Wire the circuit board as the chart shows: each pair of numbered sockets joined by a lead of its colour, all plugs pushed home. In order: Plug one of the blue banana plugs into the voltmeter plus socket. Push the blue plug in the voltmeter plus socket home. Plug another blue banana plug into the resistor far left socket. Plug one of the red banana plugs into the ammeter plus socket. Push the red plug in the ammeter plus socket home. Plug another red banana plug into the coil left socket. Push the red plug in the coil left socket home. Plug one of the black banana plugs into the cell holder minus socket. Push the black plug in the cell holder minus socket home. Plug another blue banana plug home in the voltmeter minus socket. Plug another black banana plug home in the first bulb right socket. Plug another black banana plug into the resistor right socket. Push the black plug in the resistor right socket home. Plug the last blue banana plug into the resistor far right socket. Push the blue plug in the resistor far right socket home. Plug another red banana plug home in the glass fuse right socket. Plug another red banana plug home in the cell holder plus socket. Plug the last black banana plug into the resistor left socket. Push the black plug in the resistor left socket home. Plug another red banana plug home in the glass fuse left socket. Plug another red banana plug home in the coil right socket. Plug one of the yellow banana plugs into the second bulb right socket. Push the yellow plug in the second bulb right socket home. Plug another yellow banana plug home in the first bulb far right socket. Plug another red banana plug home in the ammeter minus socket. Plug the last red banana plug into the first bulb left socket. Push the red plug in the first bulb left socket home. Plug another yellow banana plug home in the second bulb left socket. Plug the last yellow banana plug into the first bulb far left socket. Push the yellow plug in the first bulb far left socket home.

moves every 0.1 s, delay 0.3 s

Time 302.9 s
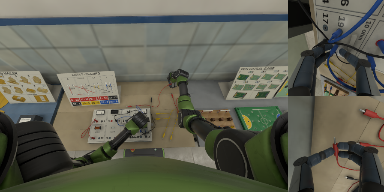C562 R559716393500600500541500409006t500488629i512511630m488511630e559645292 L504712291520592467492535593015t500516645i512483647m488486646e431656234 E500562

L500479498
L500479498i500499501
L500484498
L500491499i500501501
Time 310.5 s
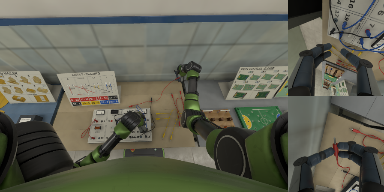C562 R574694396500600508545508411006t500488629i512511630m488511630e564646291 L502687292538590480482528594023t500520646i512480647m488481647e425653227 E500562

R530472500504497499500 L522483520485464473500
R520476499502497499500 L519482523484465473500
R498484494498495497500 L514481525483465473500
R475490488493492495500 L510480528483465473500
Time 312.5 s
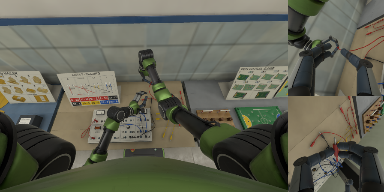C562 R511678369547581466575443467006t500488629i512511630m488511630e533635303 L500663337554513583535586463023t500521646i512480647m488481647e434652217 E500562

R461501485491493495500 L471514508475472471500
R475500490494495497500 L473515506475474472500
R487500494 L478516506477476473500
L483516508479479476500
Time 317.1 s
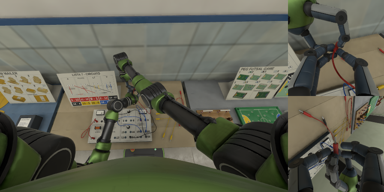C562 R486677360563566460570429493022t500480630i512519631m488519631e511616311 L484676356515547587596514476000t500509644i512489647m488497644e441655227 E500562

R514536510495483516500t500502499i500498500m500499500 L477492473480484500500
R522553510496477524500t500500501m500499500 L472490470474477499500
R526562510499473530500 L469490469471471499500
R525564509503471534500 L469490470471468499500
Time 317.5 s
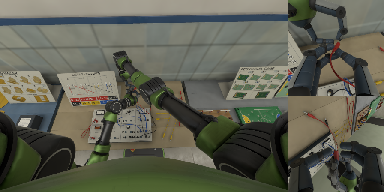C562 R485678364562568461573432497017t500483629i512517630m488517630e510609315 L481675352511552585597512480000t500507642i512488647m488502641e440655224 E500562

R521559507507471536500 L473491474476470499500
R518553505510471536500 L478493479481474499500
R514544502513472536500 L486496487488482499500i500528485
R511536499516474535500 L493498493
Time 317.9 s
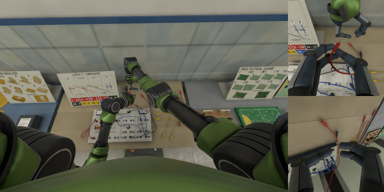C562 R491696368549584475587456522016t500483630i512515630m488516630e520621312 L471672342491575566600509504000t500507642i512488647m488502641e440655224 E500562

R508526497516478530500 L497500496497496500500
R506518497515483524500 L499500498
R503510498510489516500
R501506498506493509500 Lt500480489
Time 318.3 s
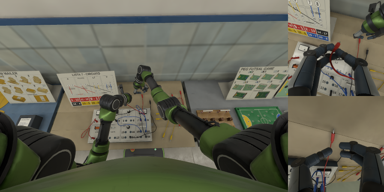C562 R495712370516599497588488547016t500483630i512515630m488516630e533637301 L465671336479585549596509525000t500507642i512488647m488502641e440655228 E500562

hold
hold
hold
hold
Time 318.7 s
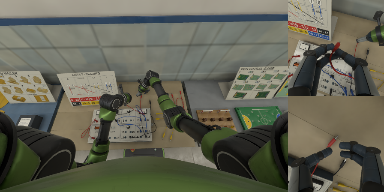C562 R496716369493599511581499559016t500483630i512515630m488516630e540643294 L464671336478585547596510526000t500507642i512488647m488502641e440655228 E500562

R500501499500503500500
R500502499499507500500
R499504499498513500500 Lt500480490i500529484
R498505498496518499500
R497506498496523499500
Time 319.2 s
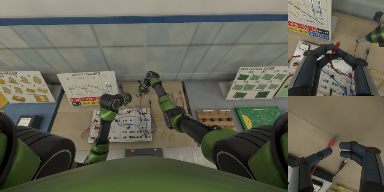C562 R496716369492599511580500560016t500483630i512515630m488516630e540644293 L464671336478585547596510526000t500507643i512488647m488502641e440655228 E500562

R496506498496525499500
R496507498496526499500
R496507498495526499500
R497508498495527499500
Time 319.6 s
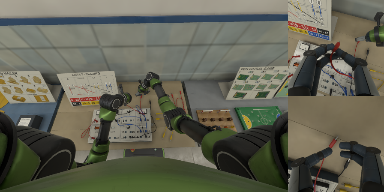C562 R496718369494599509589501545016t500483630i512515630m488516630e541644292 L464671336478585547596510526000t500507643i512488647m488502641e440655228 E500562

R497508498495526499500
R497509498496524499500
R497511498497521499500
R498515499498516499500
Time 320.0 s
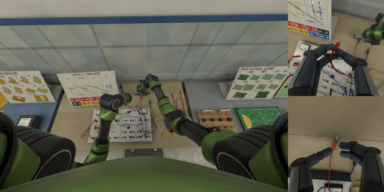C562 R495720369497600505598501520016t500483630i512515630m488516630e540646289 L464671336478585547596510526000t500507643i512488647m488502641e440655228 E500562

R499518499499510500500
R499518499 Li500530483
R500517499t500505500i500496500m500496500
R500513499i500495500m500495500
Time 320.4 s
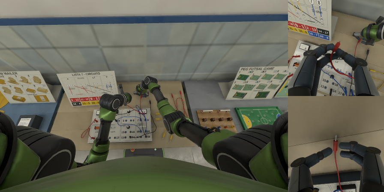C562 R494723368500600500600500492016t500483630i512515630m488516630e540646288 L464671336478585547596510526000t500507643i512488647m488502641e440655228 E500562

R500510499t500505500i500495500
R502509498t500499500i500499500m500495500
R503508498t500501500i500499499m500499499 L500500500499499500500
R503504498t500503498i500497498m500497498 L498495500497497500500
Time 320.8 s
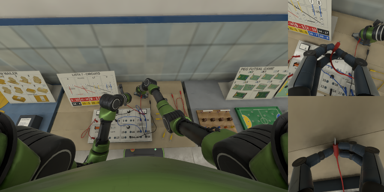C562 R493728368499600500599501488009t500487629i512513631m488513630e539646289 L464671336478585547596510526000t500507643i512488647m488502641e440655228 E500562

R502497498t500506498i500496498m500497498 L495487498493495500500
R502485498 L489478492485490500500
R501471499499500499500 L484472482478485499500
R501456500499500498500m500496498 L480479467473481499500
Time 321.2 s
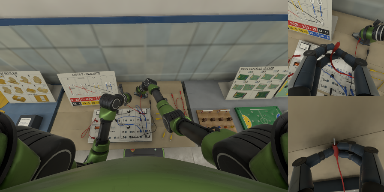C562 R493728369499600500599501487008t500487628i512511630m488512630e539646290 L464670336478586546596510527000t500507643i512488647m488502641e440656229 E500562

R500447501498500496500 L478492452471480499500
R500440501496500493500 L479512441473481499500
R500437502495500491500 L481528435476483499500
R499435502494500490500 L484540432479486500500t500481490i500531482
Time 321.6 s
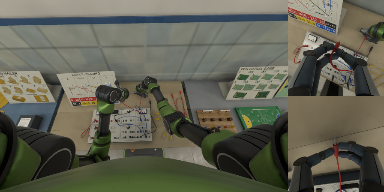C562 R493721368500600500599500488007t500488628i512512630m488512630e540647287 L460663331474593525592515537000t500507643i512488647m488502641e443657240 E500562

R498436502494499489500 L487547432482488500500
R496436502494499489500 L489550433484490500500
R494438501494499489500 L490552435486490499500
R492440499494500490500 L491553439488491499500
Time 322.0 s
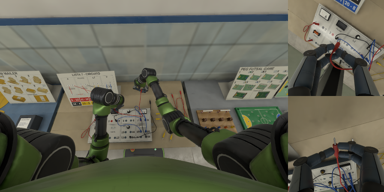C562 R494701369508600495599491488007t500488628i512512630m488512630e538645289 L453669311474596493583526549000t500507643i512488647m488502641e443656233 E500562

R489442498494500490500 L492552445489492499500
R487450495494500489500 L494546457492495500500
R484460492493499489500 L496538470495497500500
R478479486493499489500 L498526484
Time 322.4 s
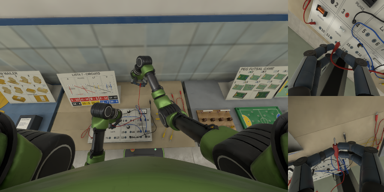C562 R492680369520597489597479490007t500488628i512512630m488512630e533640296 L450686290476594474578534553000t500507643i512488647m488502641e441651212 E500562

R473495480493499489500 L499515493499499500500
R470509476493500488500 L500507497
R468516474494500488500
R467521472494499488500
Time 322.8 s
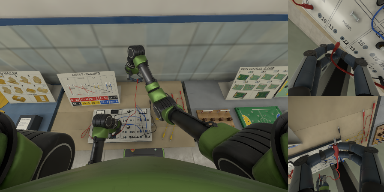C562 R487666367531593483594467492007t500488628i512512630m488512630e526633302 L448699278478591466575538554000t500507643i512488647m488502641e442646202 E500562

R467521473494499489500
R471519475494499491500
R477515480495500493500
R485511487497500495500
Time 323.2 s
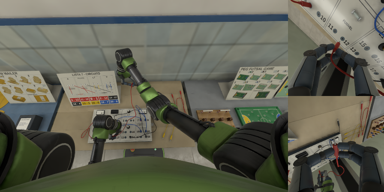C562 R478670359544587476589454495007t500488628i512512630m488512630e517629302 L448700277478591466575538554000t500507643i512488647m488502641e442646201 E500562

R492506492
R497503496 Lt500482491i500531481
hold
hold
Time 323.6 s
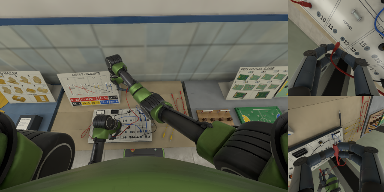C562 R470675352552580471584445499007t500488628i512512630m488512630e510625301 L448701277478591466575538554000t500507643i512488647m488502641e442646201 E500562

hold
hold
hold
hold
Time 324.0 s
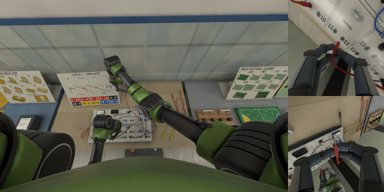C562 R469675351553580471583445499007t500488628i512512630m488512630e509625301 L448700278478591466575538554000t500508644i512489646m488503641e442646201 E500562

L500503500500500498500
L499506500500500496500
L498510500499500493500
L498512499499500492500
L498513499499500492500
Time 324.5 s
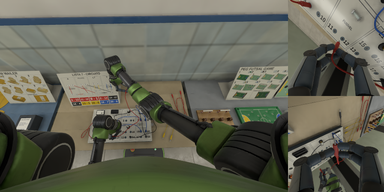C562 R469675351553580471583445499007t500488628i512512630m488512630e509625301 L448701278479592466575538554000t500508644i512489646m488503641e442646201 E500562

L499514499500500493500
L500513500
L500513500
L501512500
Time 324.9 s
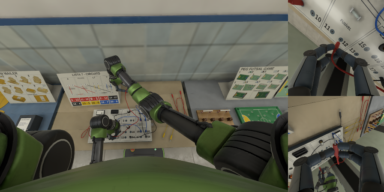C562 R469675351553580471583445499007t500488628i512512630m488512630e509625301 L448704278487593465578532554000t500508644i512489646m488503641e448646202 E500562

L501512500
L502513500
L502513500
L501511500
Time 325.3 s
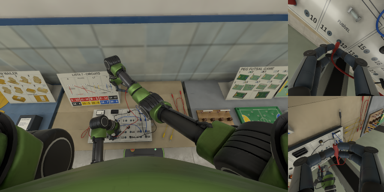C562 R469675351553580471583445499007t500488628i512512630m488512630e509625301 L448708278489593465579529554000t500508644i512489646m488503641e450646202 E500562

L501511499t500476485i500525489
hold
hold
Lt500480488i500528487m500511494
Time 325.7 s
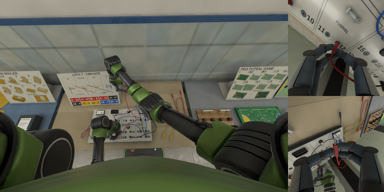C562 R469675351553580471583445499007t500488628i512512630m488512630e509625302 L448710279489593465579529554000t500506643i512488646m488503641e449647203 E500562

Ri500495497
hold
hold
L501503499
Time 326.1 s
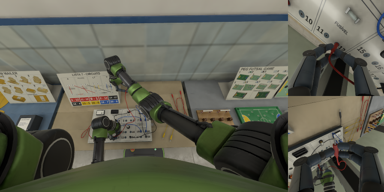C562 R469675351553580471583445499007t500488628i512512630m488512630e509625301 L448711278489593465579529554000t500504642i512486647m488502642e449647203 E500562

Lt500486492i500521491m500508496
L500502498t500496498i500506498m500502499
Lt500501500i500499500m500499500
L499501497t500502500i500498500m500498500
L499500497t500502500i500497500m500497500
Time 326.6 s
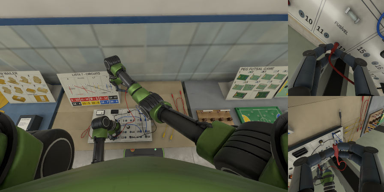C562 R469675351553580471583445499007t500488628i512511630m488512630e509625301 L448711278489593465579529554000t500504642i512486647m488502642e449647203 E500562

Lt500503500i500496500m500494501
L499499498t500506501m500488503
L500497499t500508503i500500499m500487504
L500492499t500508502m500489503
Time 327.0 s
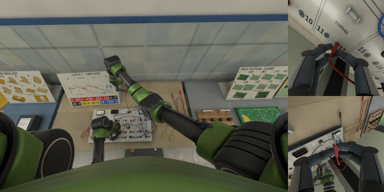C562 R469675351553580471583445499007t500488628i512511630m488512630e509625301 L448711278489593465579529554000t500508642i512483647m488500641e450646202 E500562

L500483500m500493502
L499475500t500502501
L497467500t500501501m500498501
L496462501501501500500t500502500i500498500m500497500
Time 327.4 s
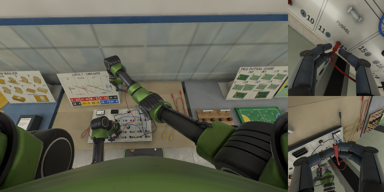C562 R469675351553580471583445499007t500488628i512511630m488512630e509625301 L448710278489593465579529554015t500516645i512482647m488487645e450646202 E500562

L497461507504504500500t500502500m500497500
L499462517510508501500i500499500
L503464532519515502500
L508467545527521503500
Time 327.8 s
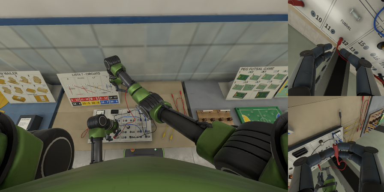C562 R469675351553580471583445499007t500488628i512511630m488512630e509625301 L447700278489593466579529554019t500519645i512482646m488483646e451646202 E500562

L512469556533524504500
L515470562536526505500
L517470566538526505500
L518471566538526506500
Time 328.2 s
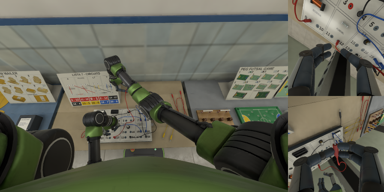C562 R469675351553580471583445499007t500488628i512511630m488512630e509625301 L447688287484597484586521547022t500520645i512481646m488481646e449647203 E500562

L520474563539526508500
L521478558539526510500
L523483549538526513500
L523489541537526515500
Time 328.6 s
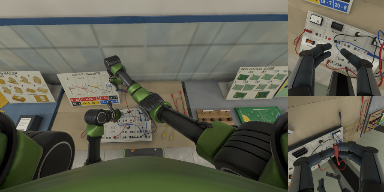C562 R469675351553580471583445499007t500488628i512511630m488512630e509625301 L451680306480595523595513529022t500520645i512481646m488481646e444648205 E500562

L523495533534524516500
L521501527530520515500
L517504522522515511500
L512506518514509508500
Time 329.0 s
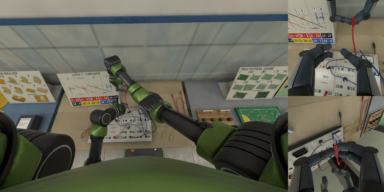C562 R469675351553580471583445499007t500488628i512511630m488512630e509625301 L459671328484570569598519504022t500520645i512481646m488481646e439648205 E500562

L507504513507505504500
L504503508t500501500
L502502503
hold
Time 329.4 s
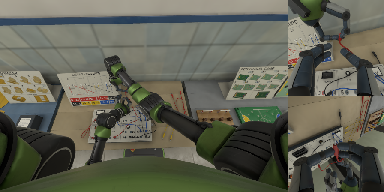C562 R469675351553580471583445499006t500488628i512511630m488512630e509625301 L465671337491547588594533492023t500520645i512481646m488481646e437647204 E500562

hold
hold
hold
hold
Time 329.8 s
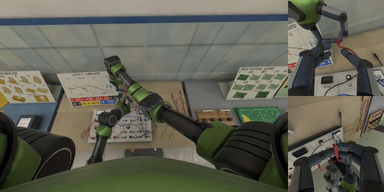C562 R469675351553580471583445499006t500488628i512511630m488512630e509625301 L466672339492544589593535491023t500521645i512481646m488481646e437648206 E500562

hold
hold
L497499499
L493497498
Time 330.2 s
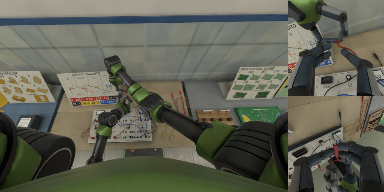C562 R469675351553580471583445499006t500488628i512511630m488512630e509625301 L466672339492544589593535491023t500521645i512481646m488481646e437648206 E500562

L488493497
L485489496
L489483495
L496480494t500499500
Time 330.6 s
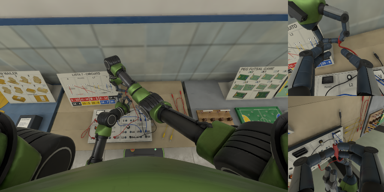C562 R469675351553580471583445499006t500488628i512511630m488512630e509625301 L464671338492544589593535491023t500521645i512481646m488481646e438648206 E500562

L507482493
Rt500504498i500496498m500495497 L515489494
L518499496
L517510499
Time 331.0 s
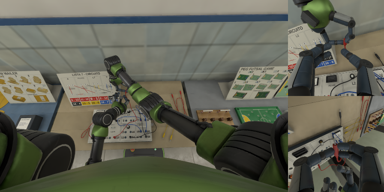C562 R469675351553580471583445499006t500488628i512511630m488512630e509625301 L461665337492544589593535491023t500521645i512481646m488481646e441647204 E500562

L511518502
L504522504
L499519505
L497514505
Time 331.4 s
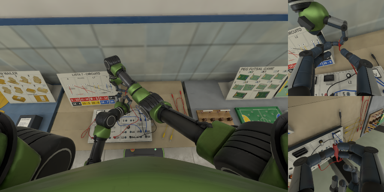C562 R469675351553580471583445499006t500488628i512511630m488512629e509625301 L466665336492544589593535491023t500520645i512481646m488481646e436647205 E500562

L497509504
hold
Lt500501500
hold
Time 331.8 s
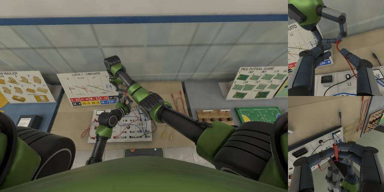C562 R469675351553580471583445499006t500488628i512511630m488511629e509625301 L466671338492544589593535491023t500520645i512481646m488481646e436648206 E500562

hold
hold
hold
hold
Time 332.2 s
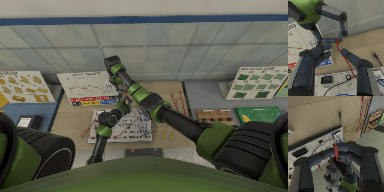C562 R469675351553580471583445499006t500488628i512511630m488511629e509625301 L466672339492544589593535491023t500521645i512481646m488481646e437648206 E500562

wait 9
Rt500505498i500496499m500496499
hold
hold
hold
hold
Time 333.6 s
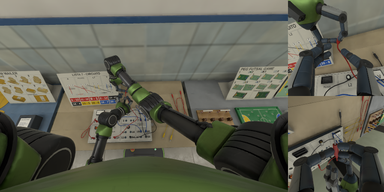C562 R469675351553580471583445499006t500488628i512511630m488511630e509625301 L466672339492544589593535491023t500521645i512481646m488481646e437648206 E500562

Ri500495498
Lt500499500
hold
hold
hold
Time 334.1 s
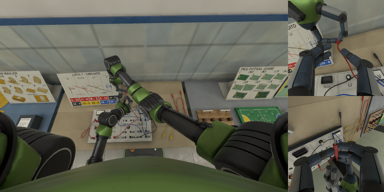C562 R469675351553580471583445499006t500488629i512511631m488512630e509625301 L466672339492544589593535491023t500521645i512481646m488481646e437648206 E500562

hold
hold
hold
Lt500501500
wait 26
Ri500494497
hold
hold
hold
hold
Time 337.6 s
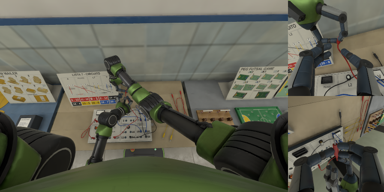C562 R469675351553580471583445499006t500488629i512511631m488512630e509625301 L466672339492544589593535491024t500521645i512481646m488481646e437648206 E500562

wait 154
Ri500494496m500497499
hold
hold
Lt500499500
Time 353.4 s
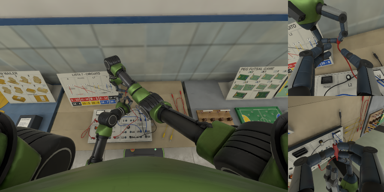C562 R469675351553580471583445499006t500488629i512511631m488512630e509625301 L466672339492544589593535491024t500521645i512481646m488481646e437648206 E500562

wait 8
Lt500500501
hold
hold
hold
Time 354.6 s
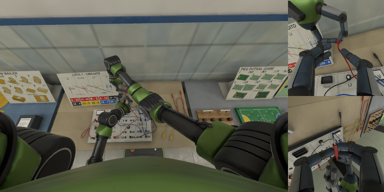C562 R469675351553580471583445499006t500488629i512511630m488512631e509625301 L466672339492544589593535491023t500520645i512481646m488481646e437648206 E500562

hold
hold
Lt500500499
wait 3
L502502503501499500500
Ri500495497m500496498 L503504507502498501500
L504506514502498501500
L505507518502497501500t500497500i500504500m500503500
L505507519t500496500i500505500m500504500
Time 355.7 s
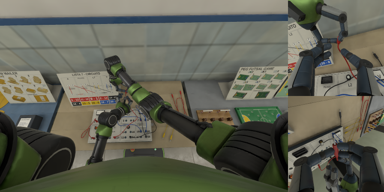C562 R469675351553580471583445499006t500488629i512511630m488512631e509625301 L466672339492544589593535492023t500521645i512481646m488481646e437648206 E500562

L504505516t500496500
L503504510t500496500i500505500m500504500
L501502505501500500500t500496500i500505500m500504500
Lt500496500m500504500
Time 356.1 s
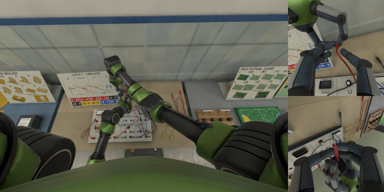C562 R469675351553580471583445499006t500488629i512511630m488512630e509625301 L467673343489542590593536495020t500519645i512482646m488482646e436650211 E500562

Lt500497499i500503499m500501500
Lt500490495i500509496m500507497
Rt500504498i500497499m500497499 L501501500t500483492i500514494m500512495
Rt500502499i500499500m500499500 Lt500485493
